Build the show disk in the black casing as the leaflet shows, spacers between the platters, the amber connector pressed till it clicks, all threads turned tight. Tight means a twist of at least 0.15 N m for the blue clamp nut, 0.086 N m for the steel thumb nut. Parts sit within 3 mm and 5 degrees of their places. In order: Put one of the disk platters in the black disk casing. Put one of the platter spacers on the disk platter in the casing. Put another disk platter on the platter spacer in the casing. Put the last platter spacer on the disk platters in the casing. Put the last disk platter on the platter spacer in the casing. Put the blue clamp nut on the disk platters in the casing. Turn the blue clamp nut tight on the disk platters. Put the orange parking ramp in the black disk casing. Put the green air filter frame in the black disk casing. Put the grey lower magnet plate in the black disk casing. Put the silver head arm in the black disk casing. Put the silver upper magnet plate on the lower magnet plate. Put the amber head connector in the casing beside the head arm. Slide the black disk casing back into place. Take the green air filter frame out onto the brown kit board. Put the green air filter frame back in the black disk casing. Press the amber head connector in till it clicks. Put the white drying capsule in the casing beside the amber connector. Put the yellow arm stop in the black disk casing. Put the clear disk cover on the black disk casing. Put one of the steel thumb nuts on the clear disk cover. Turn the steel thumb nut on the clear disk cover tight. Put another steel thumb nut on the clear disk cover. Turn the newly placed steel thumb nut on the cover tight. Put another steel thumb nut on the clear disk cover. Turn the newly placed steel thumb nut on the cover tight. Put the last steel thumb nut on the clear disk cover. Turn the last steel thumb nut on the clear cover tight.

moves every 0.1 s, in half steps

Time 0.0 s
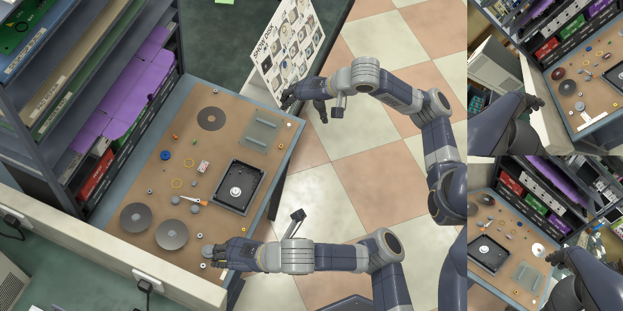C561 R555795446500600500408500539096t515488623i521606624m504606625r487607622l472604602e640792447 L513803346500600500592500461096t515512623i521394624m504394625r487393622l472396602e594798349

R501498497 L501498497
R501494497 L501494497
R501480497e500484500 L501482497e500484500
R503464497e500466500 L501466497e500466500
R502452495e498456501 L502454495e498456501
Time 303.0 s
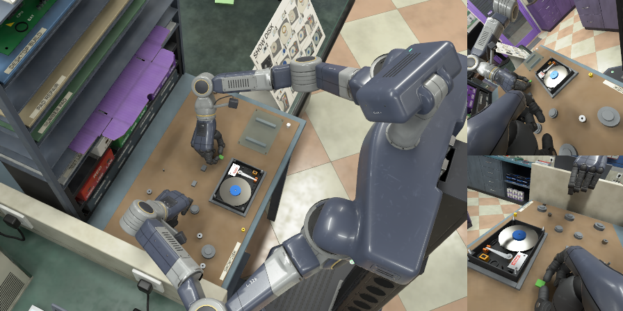C561 R498861446536592484458500409001t518534606i518557608m507544568r490541561l479540555e563802484 L471840387500600500442500418010t517471606i518435607m506457574r490460566l479461560e497781305

R506482471515502533500
R506484471515502533500
R507488472515502533500e547518511
R508492474515502533500e545518506
R509496476515500533500e544520500
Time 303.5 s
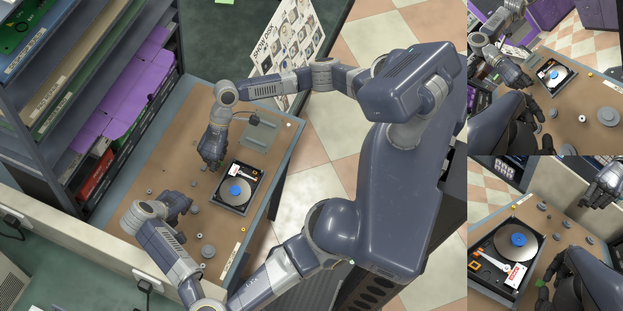C561 R498858440509600496456501410001t518534606i518557608m507544568r490541561l479540555e578808487 L471840387500600500442500418010t517471606i518435607m506457574r490460566l479461560e497781305

R510498478515500533500e544522495
R510500478516500535500e543524493
R508500479515500533500
R507500481513500529500
R508500483511500524500
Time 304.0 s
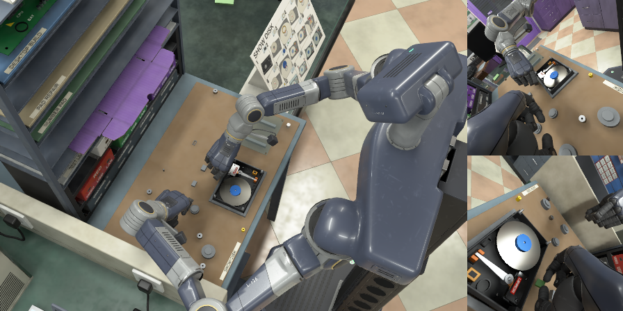C561 R499858434475596512456500410001t518534606i518557608m507544568r490541561l479540555e590815485 L471840387500600500442500418010t517471606i518435607m506457574r490460566l479461560e497782305

R506498489507500515500
R503498497
hold
hold
hold
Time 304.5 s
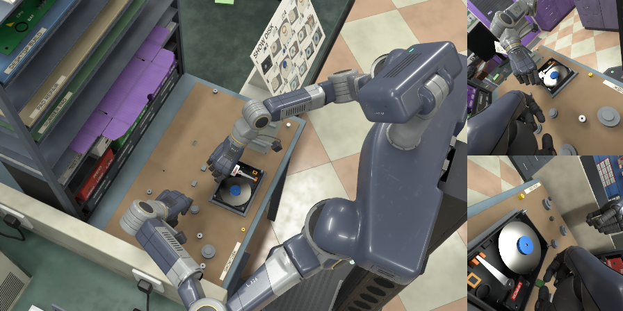C561 R499858432469594515456500410001t518534606i518557608m507544568r490541561l479540555e592817484 L471840387500600500442500418010t517471606i518435607m506457574r490460566l479461560e497782305

hold
R504498498
R505498497
R507500497
R508500498
R508498498
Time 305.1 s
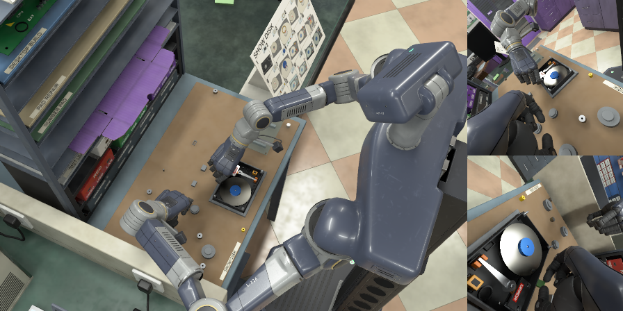C561 R500858432469594515456500410001t518534606i518557608m507544568r490541561l479540555e593817483 L471840387500600500442500418010t517471606i518435607m506457574r490460566l479461560e497782305

R508498498499500498500
R505500497498500496500
R504500498497500493500
R504500500494500487500
R504498500492500484500t500502500
